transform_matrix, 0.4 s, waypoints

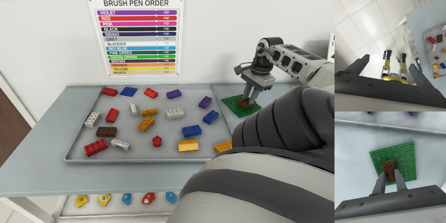R 149 -704 48, 0 0 -100, 83 -56 0, 25. L 374 153 388, 0 0 -100, 0 -100 0, 110. Base. Head -53 41. Camera 91 -68 445, 46 -61 -65, -80 -60 0
right matrix: 0.556 0.832 0.003 0.149 0.832 -0.556 -0.001 -0.704 0.001 0.003 -1.000 0.048; gripper: 0.025
left matrix: 1.000 0.001 0.001 0.374 0.001 -1.000 -0.001 0.153 0.001 0.001 -1.000 0.388; gripper: 0.110
base: 0.000 0.000 0.000
head: -0.928 0.709

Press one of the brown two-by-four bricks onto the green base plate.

right matrix: 0.555 0.832 0.004 0.151 0.832 -0.555 -0.001 -0.704 0.001 0.003 -1.000 0.044; gripper: 0.023
head: -0.927 0.708
